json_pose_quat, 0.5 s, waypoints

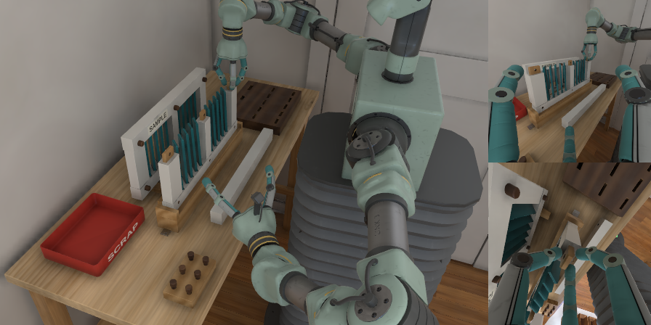R 483 -245 200, 2 2 -100, -99 14 -2, 24, tips 0 -22 146, 16 10 145, -16 11 146. L 321 235 197, 56 -83 6, -74 -46 50, 142, tips 0 82 147, 71 -41 147, -71 -41 147. Base. Camera 124 945 847, 20 -76 -61, -96 -27 2
{"right": {"position": [0.483, -0.245, 0.200], "rotation": [0.013, -0.654, 0.756, 0.000], "gripper": 0.024, "thumb": [0.000, -0.022, 0.146], "index": [0.016, 0.010, 0.145], "middle": [-0.016, 0.011, 0.146]}, "left": {"position": [0.321, 0.235, 0.197], "rotation": [0.498, 0.668, -0.155, 0.531], "gripper": 0.142, "thumb": [0.000, 0.082, 0.147], "index": [0.071, -0.041, 0.147], "middle": [-0.071, -0.041, 0.147]}, "base": [0.000, 0.000, 0.000]}

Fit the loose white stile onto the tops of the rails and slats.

{"right": {"position": [0.482, -0.245, 0.219], "gripper": 0.027, "thumb": [0.000, -0.022, 0.147], "index": [0.018, 0.010, 0.147], "middle": [-0.018, 0.011, 0.147]}, "left": {"rotation": [0.497, 0.670, -0.153, 0.530]}}
